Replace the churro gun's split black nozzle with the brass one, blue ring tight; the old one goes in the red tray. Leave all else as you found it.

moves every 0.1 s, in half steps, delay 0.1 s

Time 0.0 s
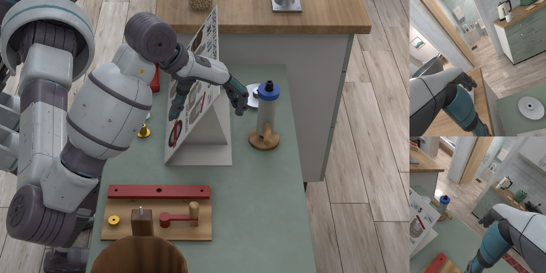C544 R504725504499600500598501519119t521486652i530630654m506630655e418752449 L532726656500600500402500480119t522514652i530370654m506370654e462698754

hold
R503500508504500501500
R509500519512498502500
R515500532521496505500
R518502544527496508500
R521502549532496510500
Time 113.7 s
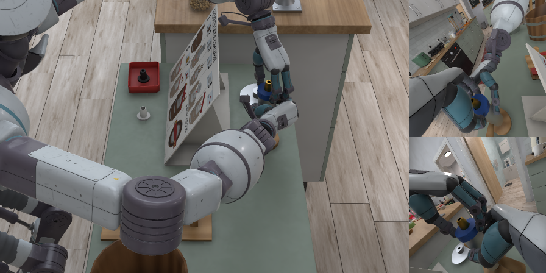C544 R548780567478550584596499526041t525525653i530586654m506587653e480717423 L547765570501600501453500588049t520479653i532409655m506410655e455711672

L498498502498582502500
L498498502500572502500
L498498502500558502500e536516456
L500498502500548502500
L500498502500546502500e528502460
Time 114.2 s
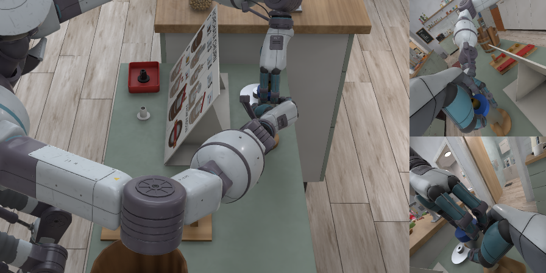C544 R548780567478550584596499526041t525525653i530586654m506587653e480717423 L546765570501600500517500598050t520479653i531408655m505410655e466721660

L500498502500546502500
L500498502502546502500
L501498504502546500500
L501498504500546500500e526494456
L501498504500546502500e524480454
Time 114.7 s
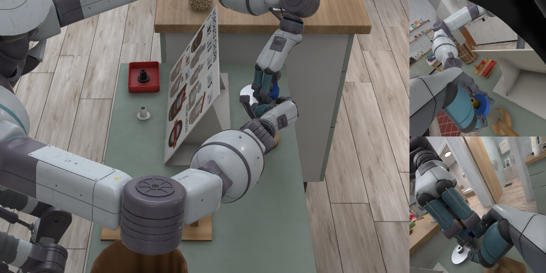C544 R548780567478550584596499526041t525525653i530586654m506587653e480717423 L546765570501600499552500585050t521479653i531408655m505410655e472722652

L501498504502546502500
L501498504502546502500
L503498504502546502500e521494452
L503500506502546500500
L501500506502548500500e518486457
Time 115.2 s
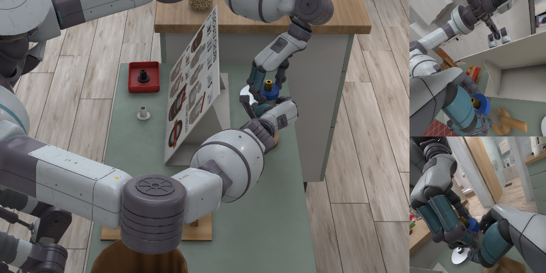C544 R548780567478550584596498526041t525525653i530586654m506587653e480716423 L546765571500600499582501557050t523479653i530408655m505410655e478720640

L503500506502548500500e512472460
L503500506504546501500e510456458
L503500506504538501500
R502502500500500500500 L502502500500496500500
Lt497448482i500537488m502517494
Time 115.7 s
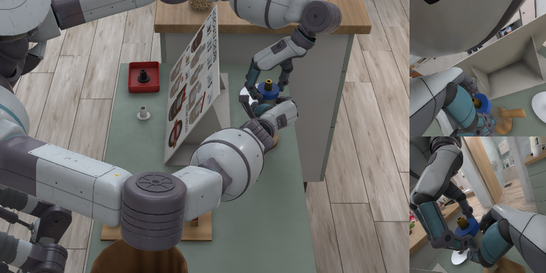C544 R548779567480550584597497525041t526525653i529586654m506586653e480714424 L547765570500600499596500529049t529480653i529408654m505413654e481715631

hold
hold
Lt498448482
Rt502545484i500472491m500486496 Lt498455487i500532491m501515495
R500502502t500520496i500488497m500494498 L501502504502500500500t498480497i500514498m501507498
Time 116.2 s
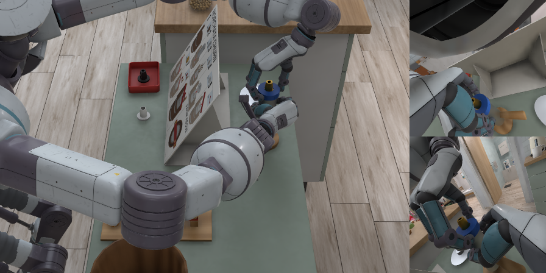C544 R548779567479550584597497525041t525525653i529586654m506586653e480714424 L547765570500600498594500533049t526480653i529408654m505412655e481715633

R500500500t500499500i500500501m501500500 L500500502504496501500t501500500i500500501m500501500
Ri500501500m501500500 L502496500t500501500i500499500m500499500
R500498498m500501500 L502488500
R503494490t500501500i500501500m500501500 L500466500t500500499i500500499m500500499
R503486479t500499500i500502500m500502500 L500444500t500501499i500499499m500499499
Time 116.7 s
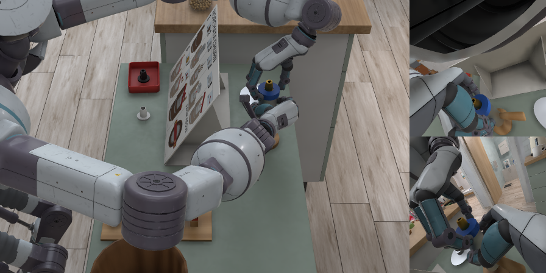C544 R549779567479550584597498526047t526522654i529589654m506588653e480715423 L547762571500600500594500535055t526483654i529405655m505409655e481714632

R508474458t499495499i500506500m500506500 L500424500t499505499i500495499m501494499
R515464437t497493499i501511500m500510501e484516472 L498414498t497505500i500491500m501490500e494438487
R519458424t497493499i501513500m500512501e461532439 L498410498t496505500i501489500m501489500e486410484
R519450420t497493500i501512500m500512501 L500412498t497506500i501489500m500489500e484402474
R517460425t498493500i500510500m500512500 L500430498t498508500i501489500m500489500e486418472
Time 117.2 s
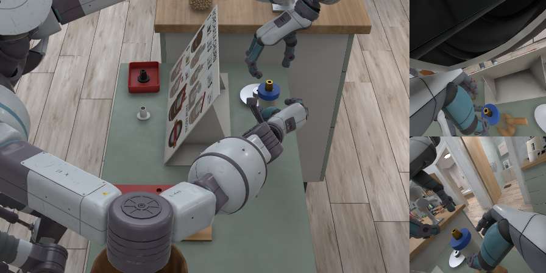C544 R552771553478550584597498526065t523515653i530601655m506600654e474718414 L547743571500600500594500535069t523487653i529396654m506399654e480702629

R516464441t499491500i500510500m500512500 L502444498t499509500i500489500m500489500e486434474
R511480462t499490500i500511500m500512500 L502466502t499510500i500489500m500489500e489456481
R507488479t500489500i500511500m500511500 L502480502t499509500i500492500m500491500e490472489
R503494492t500492500 L500492502i500496500
R501498496t500495500i500503500m500503500 Li500501500
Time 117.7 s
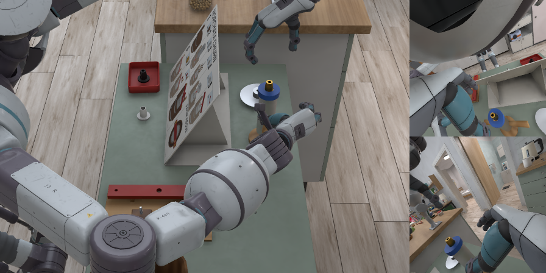C544 R555764542478550584597498526097t521501653i530618655m506618655e467723405 L547731570500600500594500535099t521501653i530380654m506383654e477686623

Ri500499500
Rm500499500
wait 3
R498500500 L498498500
hold
hold
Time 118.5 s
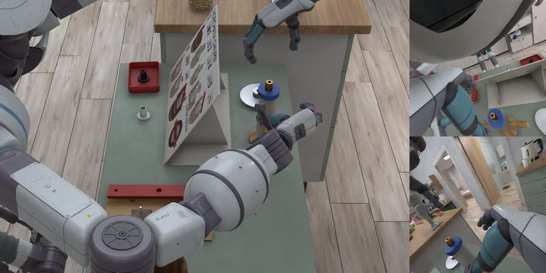C544 R555764541478550584597498526100t521498653i530618655m506618654e467723404 L546731571500600500594500535100t521503653i530382654m506382654e477686624

hold
hold
hold
hold
hold
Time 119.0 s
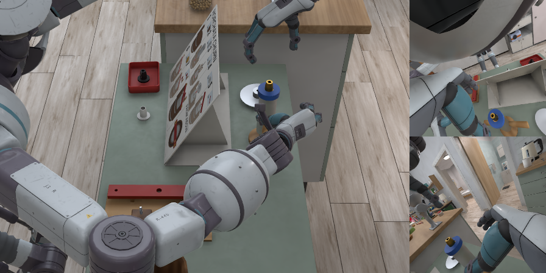C544 R555764541478550584597498526100t521498653i530618655m506618654e467723404 L546731571500600500594500535100t521503653i530382654m506382654e477686624

hold
hold
hold
hold
hold
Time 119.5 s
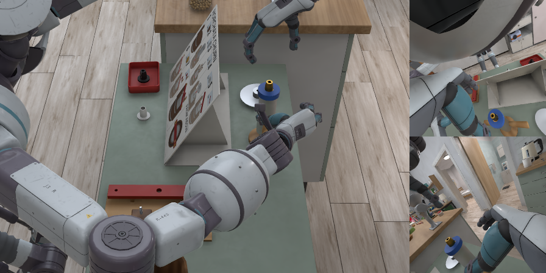C544 R555764541478550584597498526100t521498653i530618655m506618654e467723404 L546731571500600500594500535100t521503653i530382654m506382654e477686624

done
